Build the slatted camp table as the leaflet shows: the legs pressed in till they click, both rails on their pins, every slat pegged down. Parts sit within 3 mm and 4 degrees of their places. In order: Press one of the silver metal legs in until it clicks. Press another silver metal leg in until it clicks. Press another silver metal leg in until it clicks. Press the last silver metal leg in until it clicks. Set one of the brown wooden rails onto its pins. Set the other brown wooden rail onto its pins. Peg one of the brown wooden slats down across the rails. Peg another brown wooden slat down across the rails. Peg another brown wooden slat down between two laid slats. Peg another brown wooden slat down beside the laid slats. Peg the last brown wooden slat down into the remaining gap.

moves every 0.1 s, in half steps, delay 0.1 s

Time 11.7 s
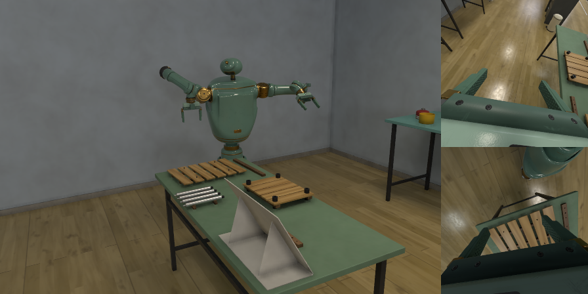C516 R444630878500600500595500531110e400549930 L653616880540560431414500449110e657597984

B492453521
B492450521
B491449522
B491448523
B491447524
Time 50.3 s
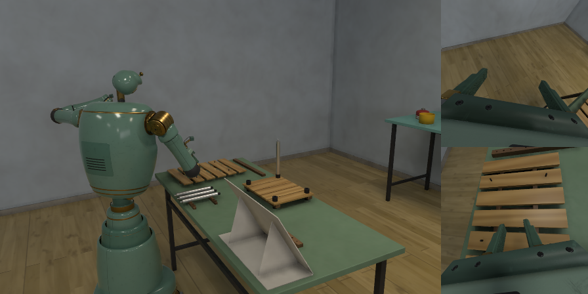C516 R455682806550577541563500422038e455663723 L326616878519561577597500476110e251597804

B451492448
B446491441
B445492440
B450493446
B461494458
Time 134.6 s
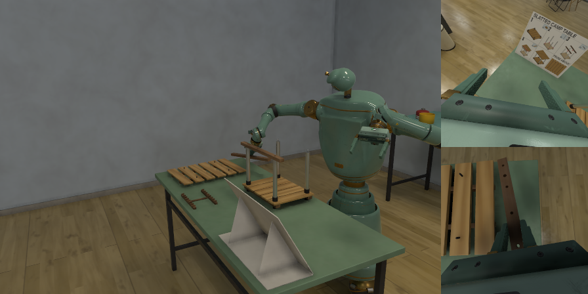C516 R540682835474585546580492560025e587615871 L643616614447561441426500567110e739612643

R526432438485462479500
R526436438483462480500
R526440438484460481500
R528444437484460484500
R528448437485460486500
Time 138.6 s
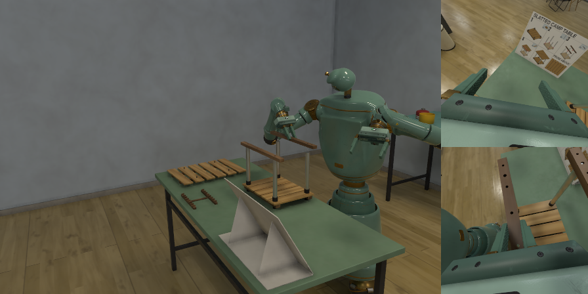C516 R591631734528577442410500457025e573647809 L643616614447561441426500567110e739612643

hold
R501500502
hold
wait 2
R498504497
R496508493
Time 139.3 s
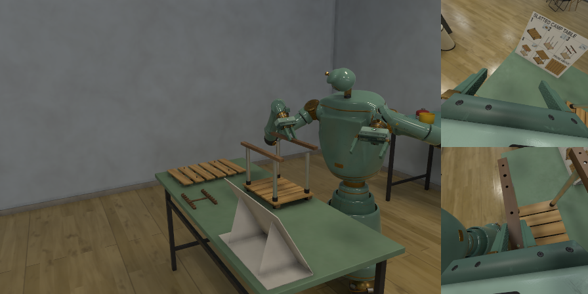C516 R592632733528577442410500457025e574647808 L643617614447561441426500567110e739612643

R497508495501502497500
R499504498
R500506500500500500500
R501510502
R503514501
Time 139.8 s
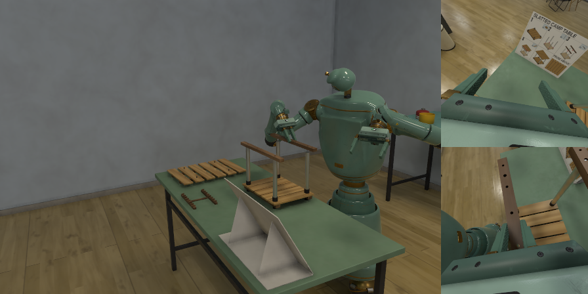C516 R591634732528577442409501458025e575649808 L643616614447561441426500567110e739612643

R502516499
R500516500
R501514502
R501508502
hold
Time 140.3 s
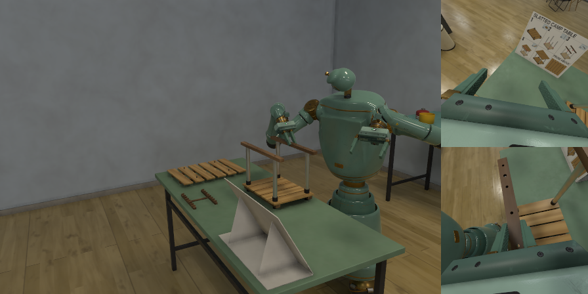C516 R591638732528577442409501458025e577653808 L643617614447561441426500567110e739612643

hold
R500502500500500500540
R500502500500500500540
R500500500500500500533
R501498502
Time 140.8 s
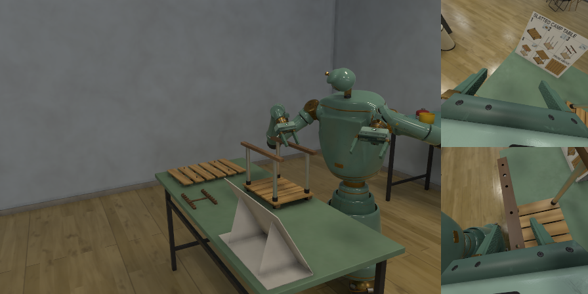C516 R591639732528576442409501458066e578653808 L643617614447561441426500567110e739612643

hold
hold
R499488503500504500500
R496470505500514500500
R493460509500526500500e478470506
R489464509500536500500
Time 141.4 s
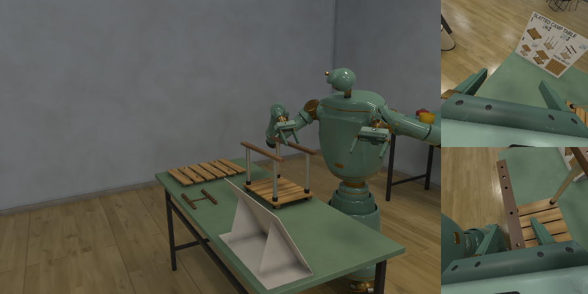C516 R591636733526577441408501462066e576651809 L643617614447561441426500567110e739612643

R483474510500540500500
R478482513500542500500
R471488517500542500500
R465494523501542502500
R461496528499542503500e494486534
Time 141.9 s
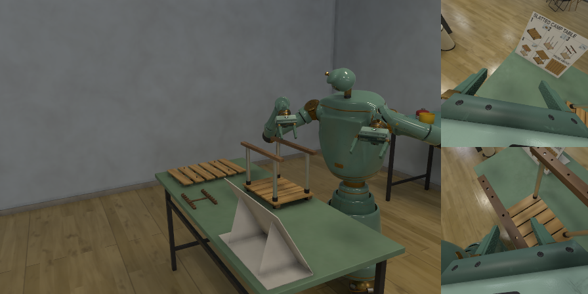C516 R586630736503577436400501496066e571644814 L643616614447561441426500567110e739612643

R458498532498542501500
R457502533500542500500
R454506537500542500500
R452506540501542502500
R451508543501542502500e502486543
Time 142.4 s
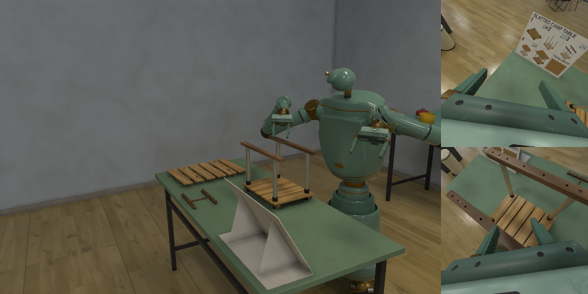C516 R574630744479577440406500534066e570640825 L643617614447561441426500567110e739612644

R452510545501542502500e504488542
R451514548500542500500e507488543
R451516550500542500500e508488544
R450516553501542502500e509488543
R449518556501544502500e511488542
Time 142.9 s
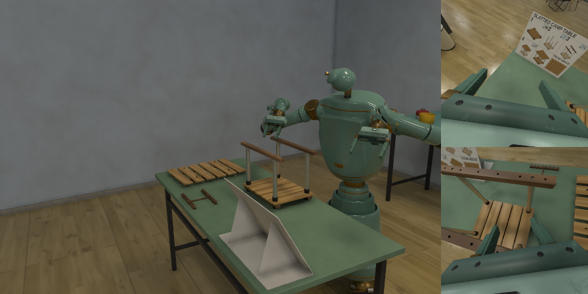C516 R561633756457577452425500567066e571637836 L643617614447561441426500567110e739612644

R450520557501544502500e513490541
R450524557501542502500
R451526559501542502500
R452526561501542502500
R453528565501544502500
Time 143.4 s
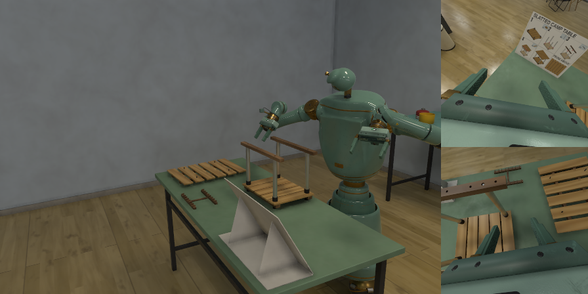C516 R548639771442576473456498590066e575634847 L643616614447561441426500567110e739612644

R454530567500542500500e517494532
R456532566500542500500e516498527
R456534566501542502500
R455534569501544502500
R458538569501544502500
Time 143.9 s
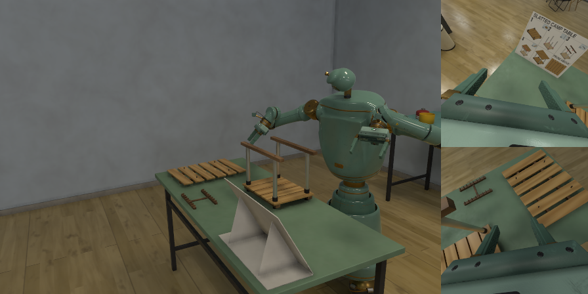C516 R536648788435576497493498600066e579632856 L643616614447561441426500567110e739612643

R459540571501542502500
R460540573501542502500
R461542572501542502500e511504510
R463544571501542502500e509510507
R464548573500544500500e508510505
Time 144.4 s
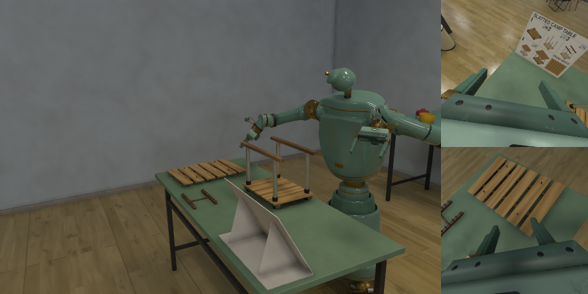C516 R525658806438575523531497595066e582631861 L643616614447561441426500567110e739612644

R467548573498544501500e505510501
R467550573499542503500
R470552571501542502500
R471554568501542502500
R474558566499542503500
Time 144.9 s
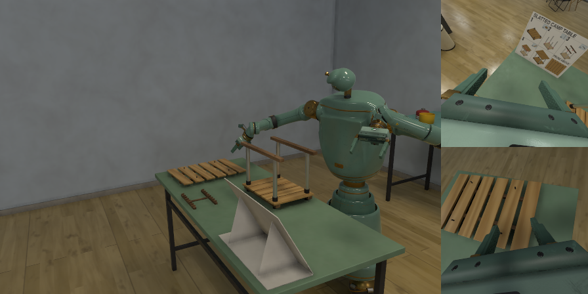C516 R516671826450574545565498576066e584634861 L643616614447561441426500567110e739612643

R477560563499542503500
R482556552498538501500
R488548535498530501500
R493534520500520500500
R498518508
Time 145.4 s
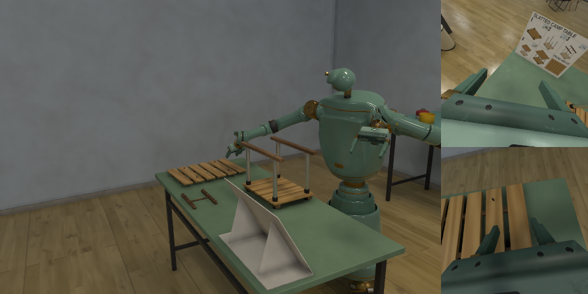C516 R511686841467574559587499549066e583641856 L643616614447561441426500567110e739612643

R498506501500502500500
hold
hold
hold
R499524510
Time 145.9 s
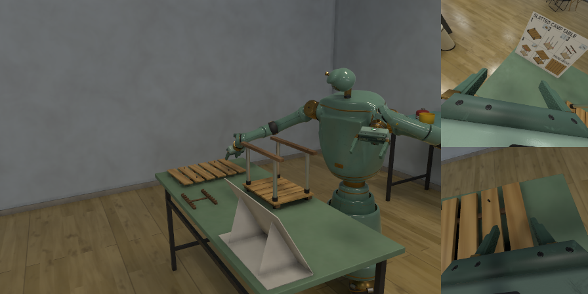C516 R511688842470574561589499545066e583642854 L643616614447561441426500567110e739612643

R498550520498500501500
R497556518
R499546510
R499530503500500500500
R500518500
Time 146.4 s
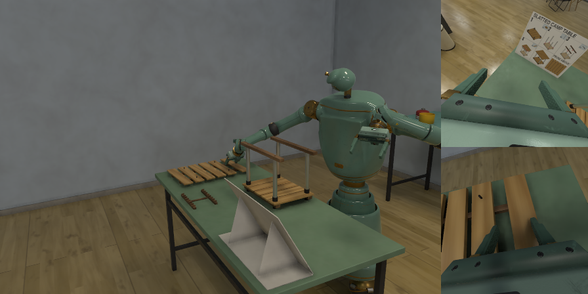C516 R510699845470573561589499545067e584644854 L644616614447561441426500567110e739612643

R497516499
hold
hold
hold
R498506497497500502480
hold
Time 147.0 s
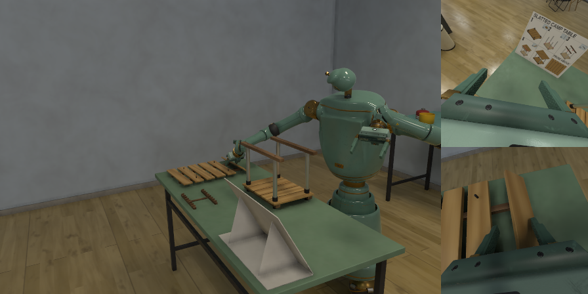C516 R510700846471573562589498545067e584645853 L644616614447561441426500567110e739612643

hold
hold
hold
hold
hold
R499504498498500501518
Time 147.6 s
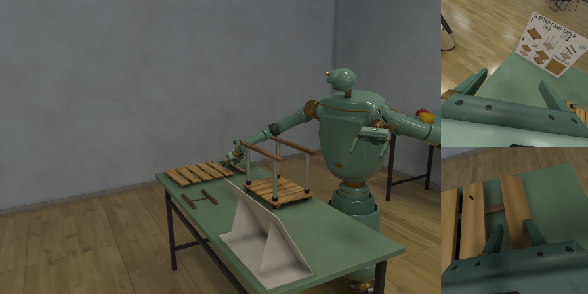C516 R510700845470573561589499545048e584645853 L644616614447561441426500567110e739612643

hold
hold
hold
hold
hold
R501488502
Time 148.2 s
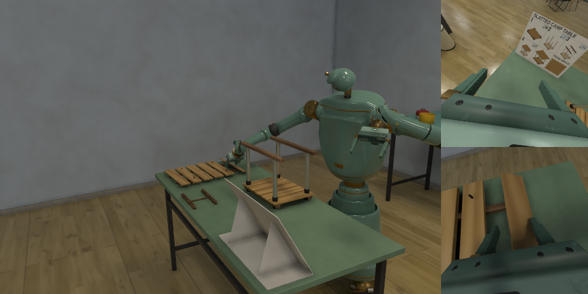C516 R510701845470574561589499545066e584645853 L644616614447561441426500567110e739612643

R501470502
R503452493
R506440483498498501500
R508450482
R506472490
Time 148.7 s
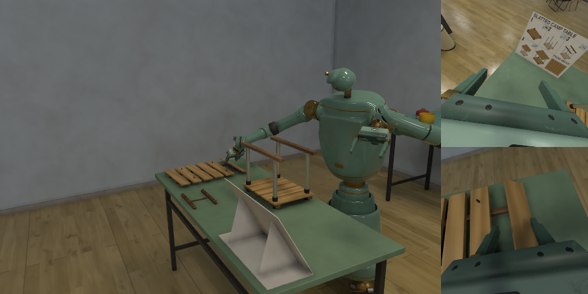C516 R510692843469574560589500545066e584643855 L643616614447561441426500567110e739612643

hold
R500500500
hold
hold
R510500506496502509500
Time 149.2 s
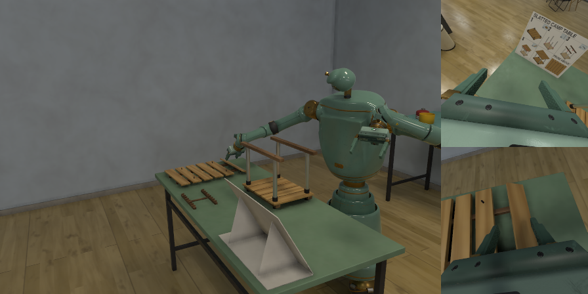C516 R511689842469574560589500546066e583642855 L643616614447561441426500567110e739612643

R522502510491502520500
R530504515484500528500
R530506515483500531500
R522512510486500527500
R513516506488500519500
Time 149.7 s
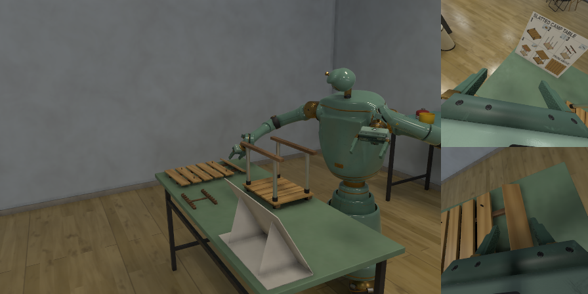C516 R517690845454571553587523544066e589635866 L644616614447561441426500567110e739612643

R507512503492500510500
hold
hold
hold
R490522503499500503500
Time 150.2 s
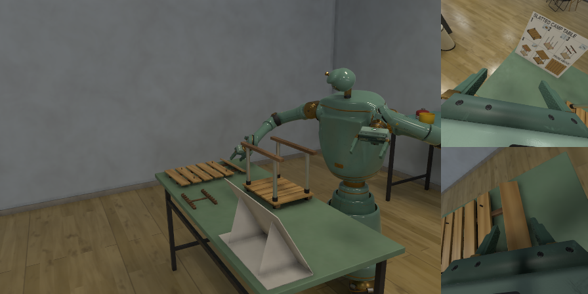C516 R518692845449571549585531543066e591631870 L643616614447561441426500567110e739612643

R482542506498500504500
R482546506
R487534501
R492522498
R495512499
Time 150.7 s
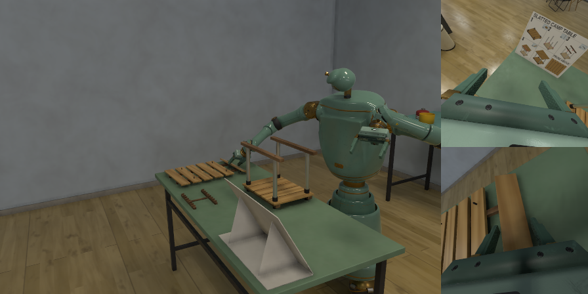C516 R514701846448570549585532542066e591637867 L643616614447561441426500567110e739612643

R497506499
R498506501498500501500
hold
hold
R498506501498500501481
hold
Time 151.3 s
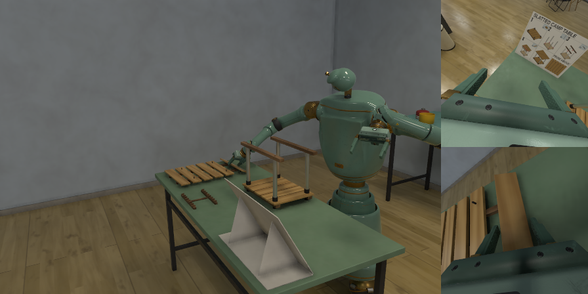C516 R514701846449570549585532543066e591639866 L644617614447561441426500567110e739612643

hold
hold
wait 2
R498474501501496502500
R499442498503492501500
R496408493506484499500
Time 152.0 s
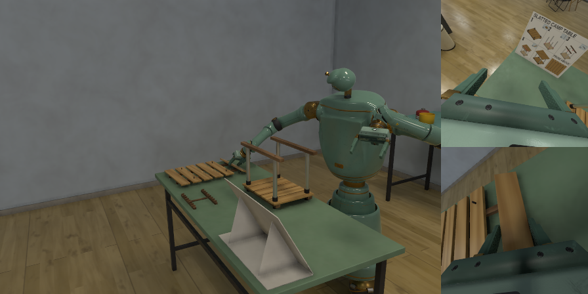C516 R514700846448570549584532543058e591638867 L643617614447561441426500567110e739612643

R495392484510474497500
R490390471511468496500
R488396461513464495500
R489406451514462496500
R492414444514462496500
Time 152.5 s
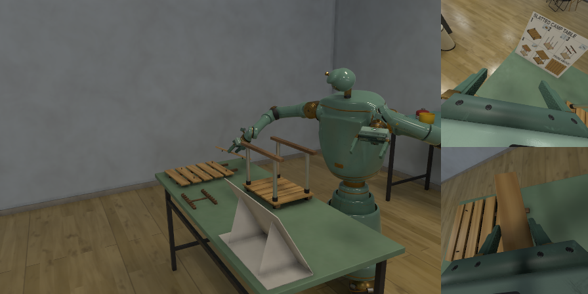C516 R511675840439568541572526564058e589619872 L643616614447561441426500567110e739612643

R498422438514464496500
R503428435512464497500
R507434430512462497500
R513438427511462496500
R518442424511462496500
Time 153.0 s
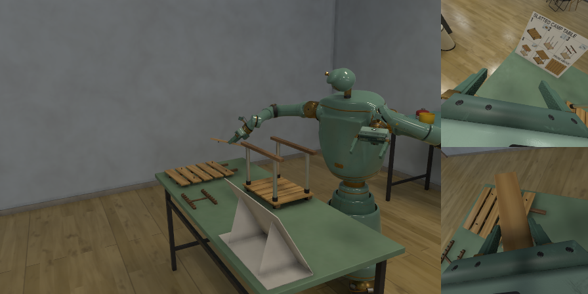C516 R511655824430567527547514587058e587617871 L643616614447561441426500567110e739612643

R524444423512462497500
R530448422512464497500
R535450418514464496500
R539452416514464496500
R546454412512462497500
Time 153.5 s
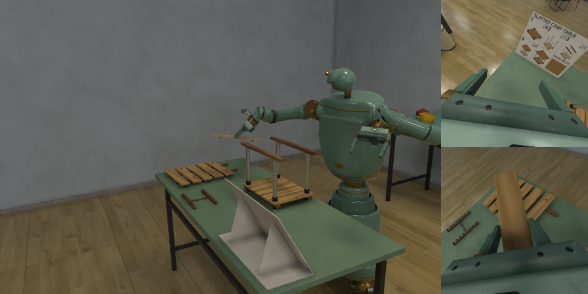C516 R518641803427568510516502599058e581626862 L643616614447561441426500567110e739612643

R553458413511462496500
R559460411511462496500
R563464411511464496500
R570470410511464496500e463466438
R576478413511466496500e466446446
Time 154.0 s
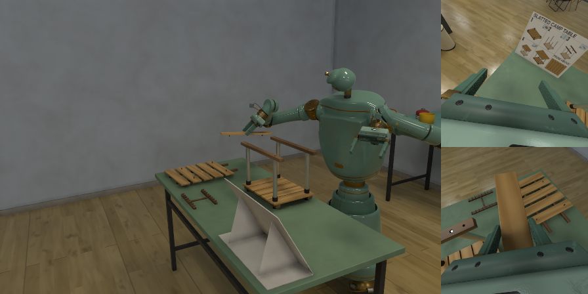C516 R532631780429570493482491598058e572627847 L643616614447561441426500567110e739612643

R576488420511468496500e470440450
R561504438507476496500e481460460
R541516459502488496500e489482474
R524516481501496497500e495490487
R514510492501498497500e497492495
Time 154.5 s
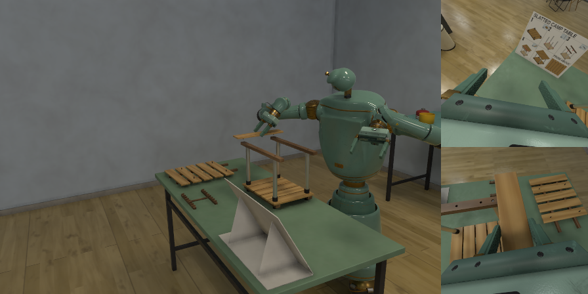C516 R547629761434573483459484590058e565616835 L643617613447561441426500567110e739612643

R505504497e499496498
R502500499e499498503
hold
hold
hold
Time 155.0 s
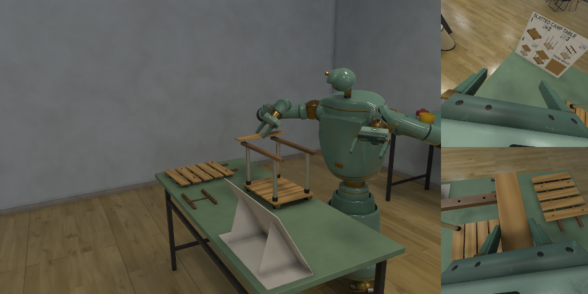C516 R549630760435574483458484589058e565615834 L643616614447561441426500567110e739612643

R496498498497500499500
R495498496495500499500
R496500498
R499502498
R500508500
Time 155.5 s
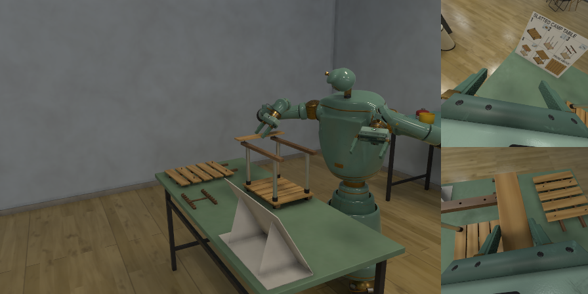C516 R548630759435574481458486590058e565616835 L643617614447561441426500567110e739612643

R503510501
R501512502
R501514502
R500514500
R500512500
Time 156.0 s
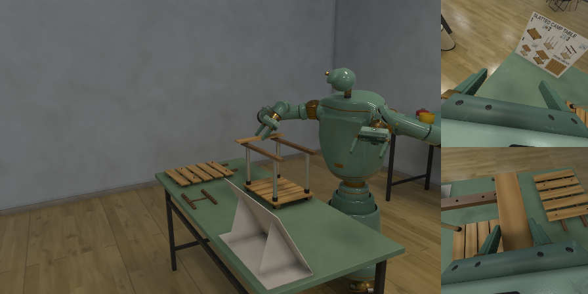C516 R548634759435574481458486590058e565618835 L643617614447561441426500567110e739612643

hold
hold
hold
R501500502500500500514
R501500502500500500508
hold
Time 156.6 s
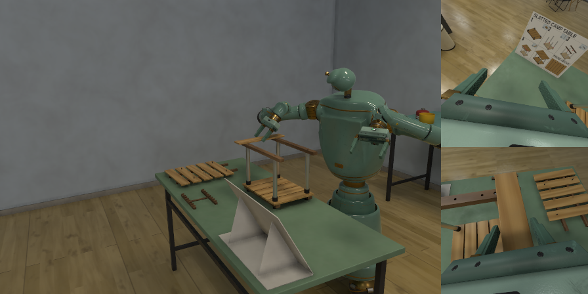C516 R548635759435574481458486590072e566619835 L643617614447561441426500567110e739612643

hold
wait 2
R503496501
R508472502498500501500
R507446508495500503500
R481440523487502505500
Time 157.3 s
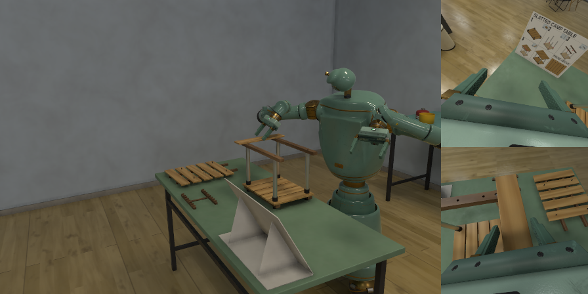C516 R549632760435573480458487590066e565618835 L643617614447561441426500567110e739612643

R449448540481502507500
R425462554482502509500
R416470559483500510500
R416476559486500511500
R420478557490500511500
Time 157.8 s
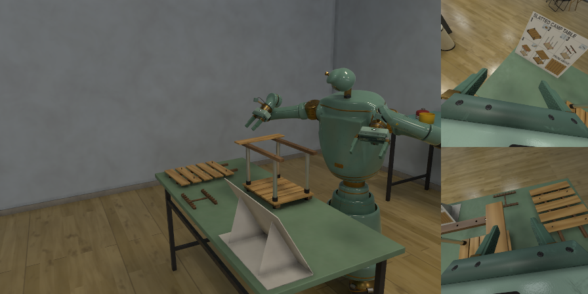C516 R533621771430565471460498591066e571617850 L643616614447561441426500567110e739612644

R433478547492500507500
R453482535496500505500
R476488519498502504500
hold
hold
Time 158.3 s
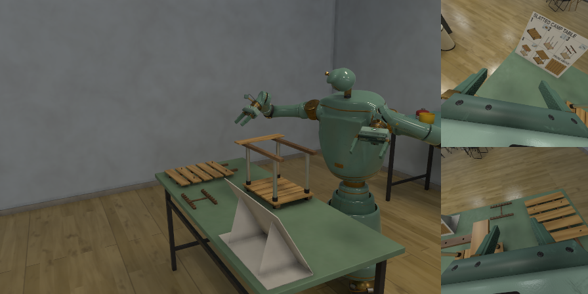C516 R520617780427560468460500592066e578615861 L643616614447561441426500567110e739612644

hold
R501500502
hold
B499498501
B498496502
B497494504
B495491506
